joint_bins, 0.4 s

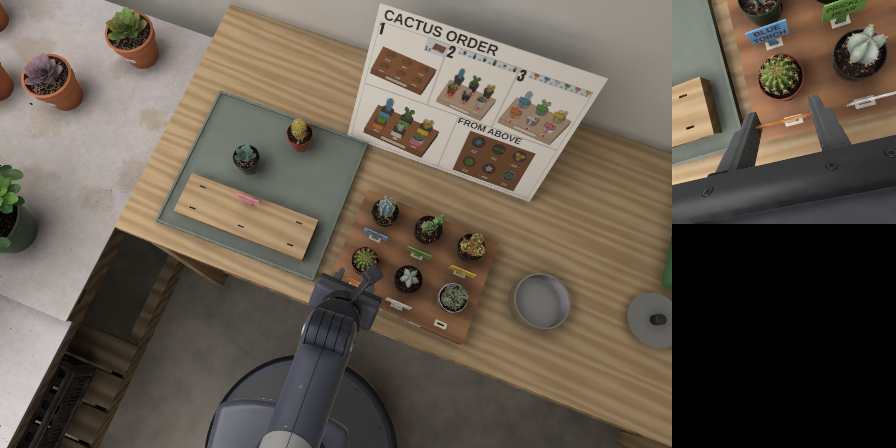R joints 7 -1 116 -3 33 7, 432 -53 105, 53 -10 -84, -20 -98 -1, 49. Torso joints 393. Base. Camera 279 -49 1048, 26 6 -96, 21 -98 0

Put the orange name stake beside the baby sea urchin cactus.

126 129 134 119 118 139 99 128 128 128 128
